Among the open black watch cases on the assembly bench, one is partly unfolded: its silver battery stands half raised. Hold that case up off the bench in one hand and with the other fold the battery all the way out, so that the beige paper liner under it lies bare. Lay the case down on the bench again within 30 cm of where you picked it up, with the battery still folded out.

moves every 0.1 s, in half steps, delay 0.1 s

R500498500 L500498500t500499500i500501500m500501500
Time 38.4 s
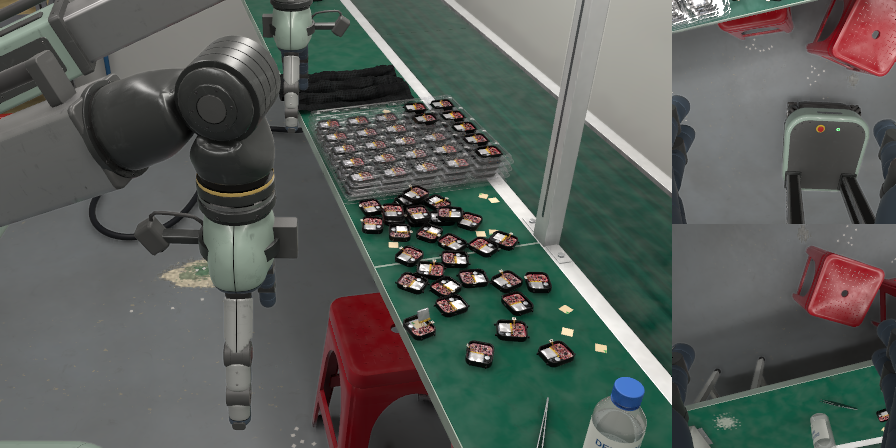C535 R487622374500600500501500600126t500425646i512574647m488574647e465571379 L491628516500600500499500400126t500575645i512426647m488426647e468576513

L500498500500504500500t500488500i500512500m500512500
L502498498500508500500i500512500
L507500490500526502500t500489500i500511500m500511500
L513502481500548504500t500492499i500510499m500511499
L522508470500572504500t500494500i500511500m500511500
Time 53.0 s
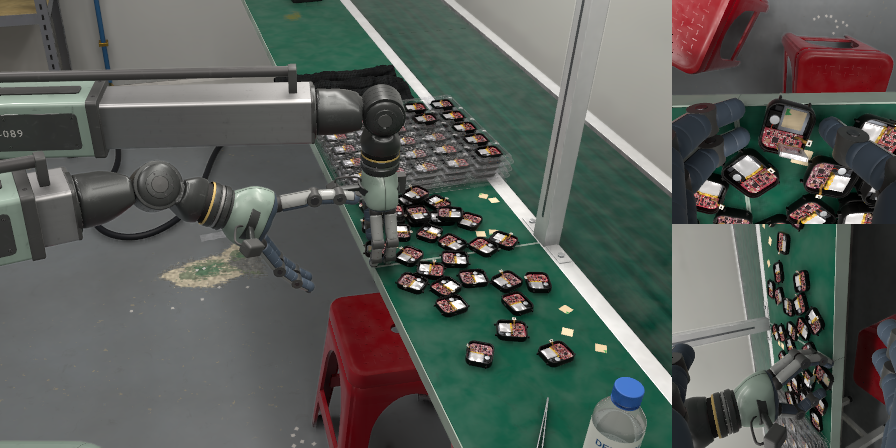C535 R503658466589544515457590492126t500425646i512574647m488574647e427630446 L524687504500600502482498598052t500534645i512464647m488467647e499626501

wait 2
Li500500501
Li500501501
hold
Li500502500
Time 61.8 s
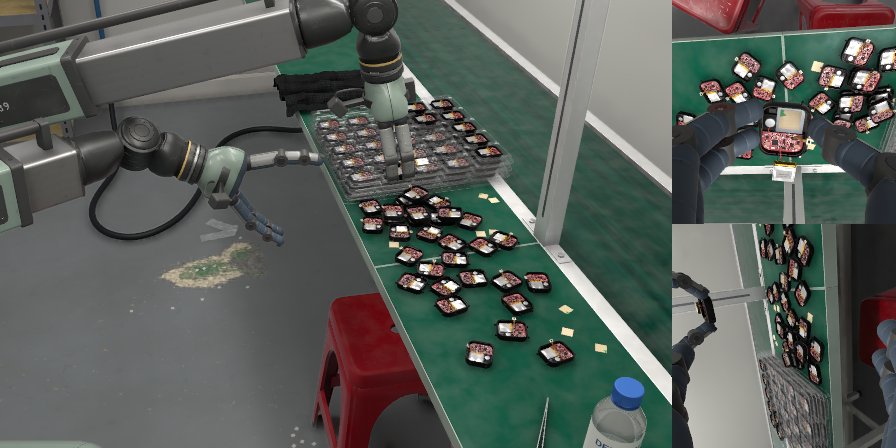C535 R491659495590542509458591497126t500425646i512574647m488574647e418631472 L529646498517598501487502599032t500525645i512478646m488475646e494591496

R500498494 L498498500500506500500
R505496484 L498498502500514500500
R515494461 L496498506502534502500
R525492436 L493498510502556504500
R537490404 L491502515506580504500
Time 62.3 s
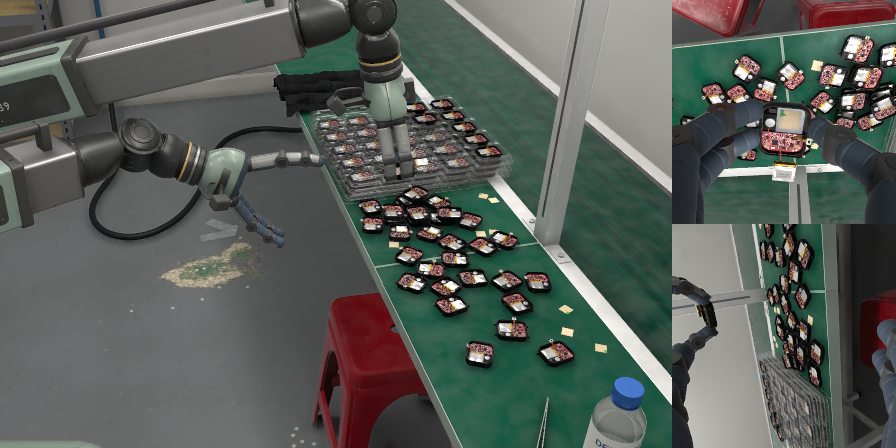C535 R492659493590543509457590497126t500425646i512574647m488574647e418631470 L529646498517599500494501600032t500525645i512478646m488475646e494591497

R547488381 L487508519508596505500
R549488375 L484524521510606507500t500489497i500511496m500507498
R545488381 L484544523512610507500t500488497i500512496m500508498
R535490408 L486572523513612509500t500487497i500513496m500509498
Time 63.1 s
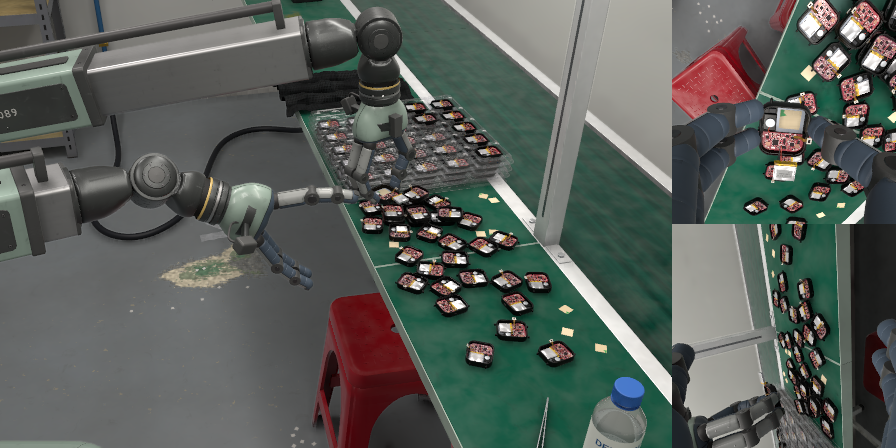C535 R503656464590543509457590497126t500425646i512574647m488574647e426629447 L525664504505600498587497548032t500525646i512478646m488476646e498608504

L496616504506532506500
L498592502
L498570500t500490498i500509498m500505499
R500498500 L500546500
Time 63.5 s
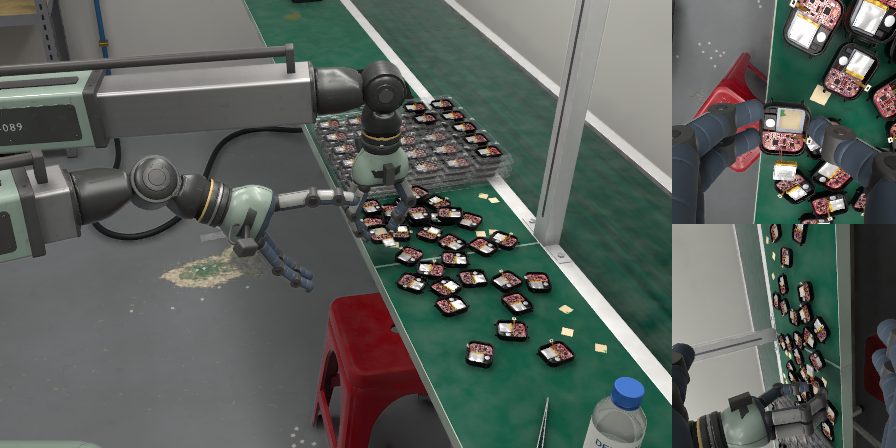C535 R503656463590543509458590497126t500425646i512574647m488574647e426629447 L524680505501600500595499531032t500525646i512478646m488476646e499620503

L498528500t500490497i500509497
L500514500
L500508500
hold
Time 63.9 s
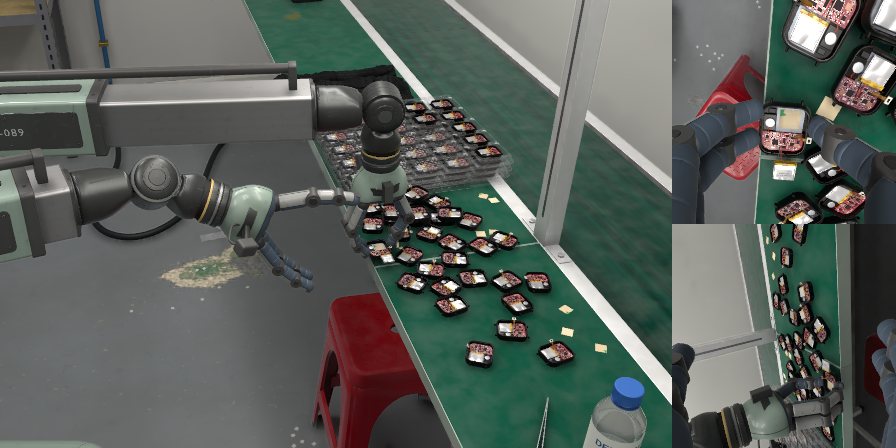C535 R503656464590543509458590497126t500425646i512574647m488574647e426629447 L524687505501600500595499531032t500525646i512478646m488475647e499626503

hold
hold
Lt500495499i500505499m500503499
Lt500500501i500501500m500501500
Lt500502500i500498500m500498500
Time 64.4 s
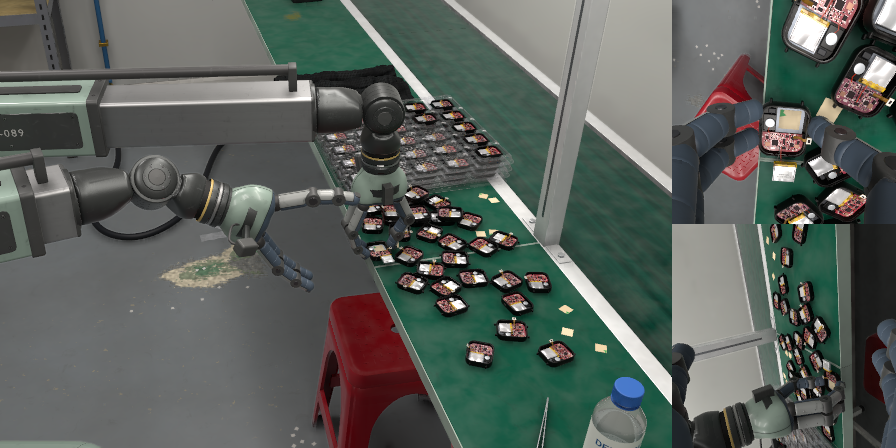C535 R503656464590542509458591497126t500425646i512574647m488574647e426629447 L524687505501600500595499531033t500526646i512477646m488475647e499626503

Lt500504500i500496500m500496500
hold
Li500498500
Lt500503500m500501500
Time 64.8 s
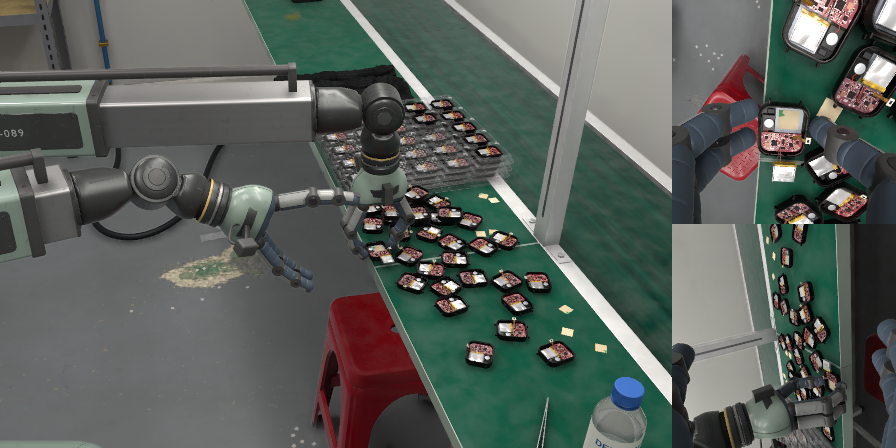C535 R503656464590543509458591497126t500425646i512574647m488574647e426629447 L524687505501600500595499531039t500528646i512474646m488471647e499626503

Lt500503500m500501500
L500498498
L500492498t500503500
L498478500
L498456500t500501500i500499500
L498432500t500507500i500491500m500492500
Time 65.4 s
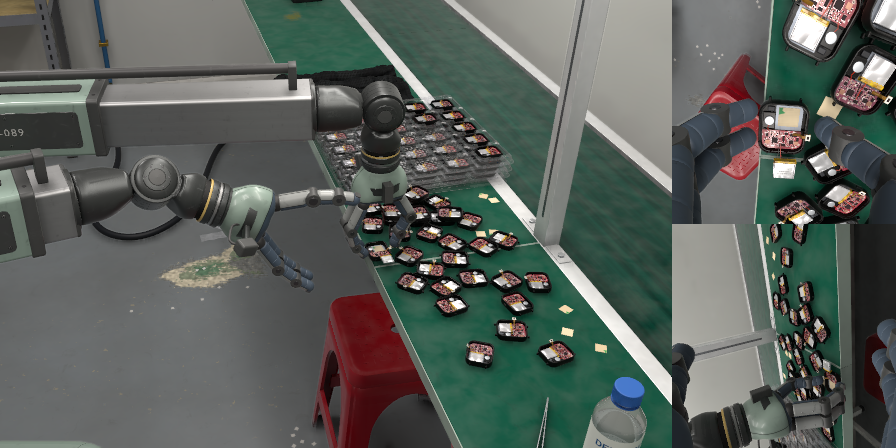C535 R503656464590543509458591497126t500425646i512574647m488574647e426629447 L524685505501600500595499531042t500531646i512473646m488472647e499624503

L496408500t500506500
L488400499
L482404499i500496500
L480422501
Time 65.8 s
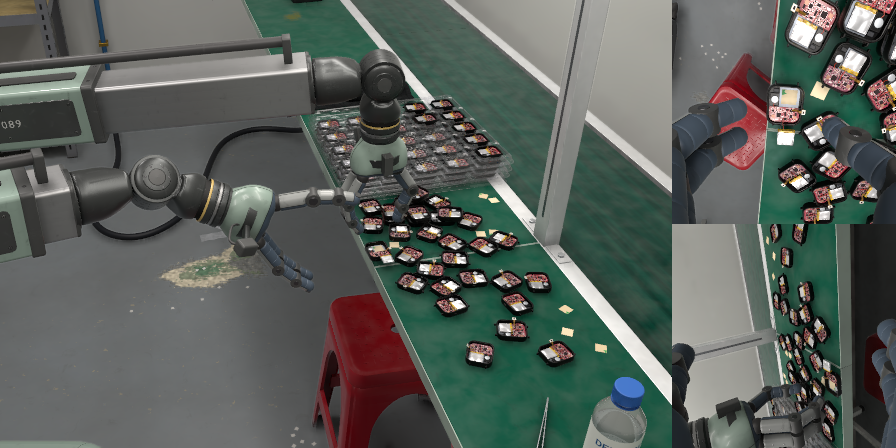C535 R503656464590542509458591497126t500425646i512574647m488574647e426629447 L523672505501600500595499531055t500537646i512465646m488465647e498615503

L484446501
L488468499
hold
hold
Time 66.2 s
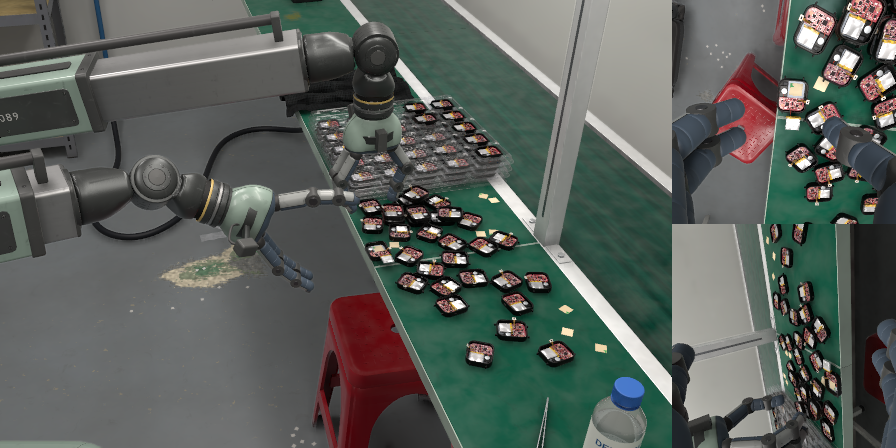C535 R503656464590543509458591497126t500425646i512574647m488574647e426629447 L521664505501600500595499531056t500537646i512464646m488464647e495606503

hold
L500498500
hold
hold
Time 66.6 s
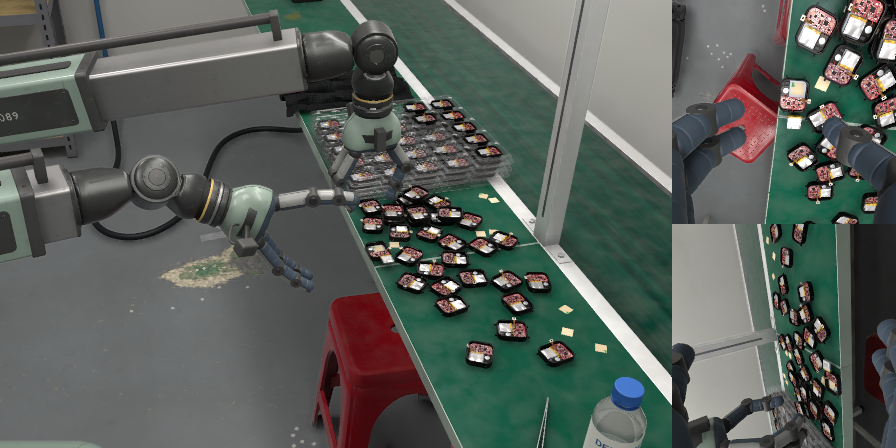C535 R503656464590543509458591497126t500425646i512574647m488574647e426629447 L521664505501600500595499531056t500537646i512464646m488464647e495606503

hold
hold
hold
hold
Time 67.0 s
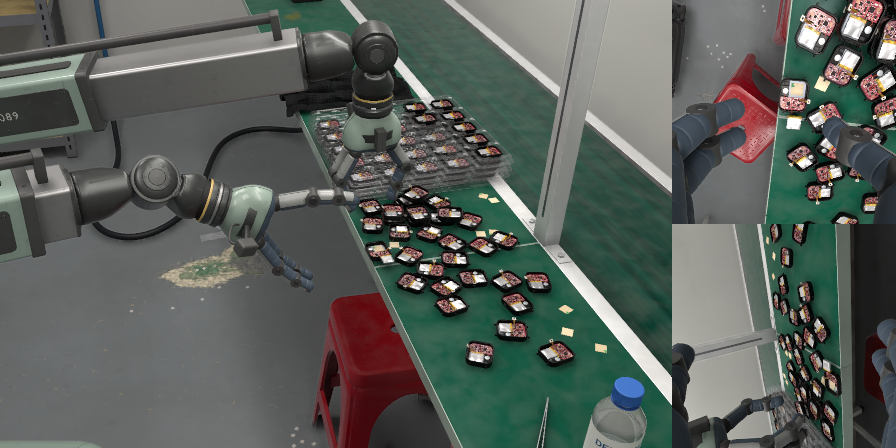C535 R503656464590543509458591497126t500425646i512574647m488574647e426629447 L521664505501600500595499531056t500537646i512464646m488464647e495606503

done
